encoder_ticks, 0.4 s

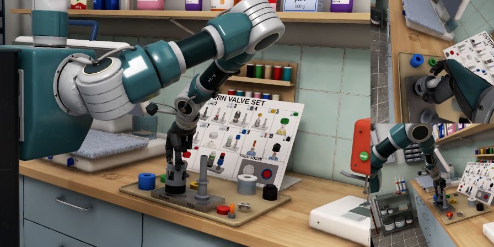R joints 120 31 -138 117 -115 21 -129, 486 -6 108, 1 -1 -100, 62 78 0, 63, tips 15 8 124, 24 86 126, 6 85 125, -10 40 66, -21 39 60. Torso joints 760. Base. Camera -618 -880 469, 78 60 -17, 61 -79 4
3419,2398,475,3383,738,2282,582,63,15,8,124,24,86,126,6,85,125,-10,40,66,-21,39,60,760,0,0,2048

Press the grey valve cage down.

3398,2418,507,3385,734,2319,589,56,15,13,124,24,82,126,6,80,125,-10,40,66,-21,39,60,759,0,0,2048
